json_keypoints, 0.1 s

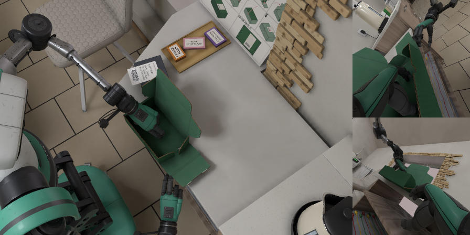R 416 -184 681, 53 68 -52, 33 40 86, 61, tips 15 8 125, 24 85 126, 6 83 125, -10 40 66, -21 39 60. L 466 21 737, 21 6 -98, -35 94 -1, 71, tips 13 -5 124, 21 -94 125, 6 -88 125, -10 -41 63, -22 -40 57. Base. Camera 298 -542 2041, 19 38 -90, 85 -53 -5
{"right": {"points": [353.1, -264.9, 743.3, 402.9, -199.9, 646.8, 429.5, -167.7, 715.9], "thumb": [15.3, 8.4, 124.7], "index": [23.6, 85.3, 125.5], "middle": [6.2, 83.2, 125.1], "ring": [-9.5, 40.2, 66.2], "little": [-21.4, 39.2, 59.7]}, "left": {"points": [441.1, 13.9, 854.2, 450.3, 64.1, 736.4, 482.1, -21.3, 737.8], "thumb": [12.7, -5.1, 124.1], "index": [21.1, -94.4, 124.9], "middle": [6.3, -88.0, 125.1], "ring": [-9.5, -40.6, 62.8], "little": [-21.7, -39.7, 56.6]}, "base": [0.0, 0.0, 0.000]}

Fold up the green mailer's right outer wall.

{"right": {"points": [371.2, -263.0, 776.3, 413.7, -194.5, 680.6, 435.0, -161.8, 739.8], "thumb": [15.3, 14.7, 124.7], "index": [23.6, 77.9, 125.5], "middle": [6.2, 78.2, 125.1], "ring": [-9.5, 40.1, 66.2], "little": [-21.0, 39.1, 59.0]}, "left": {"points": [440.6, 15.9, 841.3, 448.9, 66.5, 724.0, 479.8, -16.9, 724.0], "thumb": [15.1, -6.2, 124.6], "index": [23.7, -91.1, 125.5], "middle": [6.3, -88.6, 125.1], "ring": [-9.6, -40.2, 63.7], "little": [-21.5, -39.7, 56.7]}, "base": [0.0, 0.1, 0.000]}
